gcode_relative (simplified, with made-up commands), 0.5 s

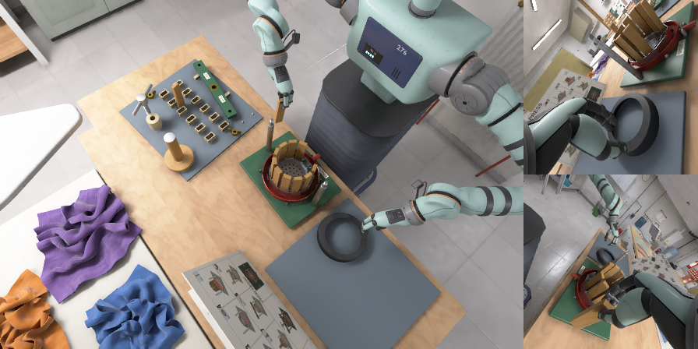R 376 -107 205, 1 -1 -100, 34 94 0, 7, tips 13 30 105, 20 50 105, 6 51 105. L 401 325 92, 18 6 -98, -84 53 -12, 26, tips 12 -20 105, 20 -59 105, 5 -58 105. Base. Camera 800 266 952, -28 -28 -92, -77 64 4

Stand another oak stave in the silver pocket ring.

T1 G91 G1 X-29.2 Y91.8 Z2.3 A0.2 B-0.2 C32.7 S0.0
T2 G91 G1 X0.1 Y0.3 Z-0.1 A0.0 B0.0 C0.0 S26.6
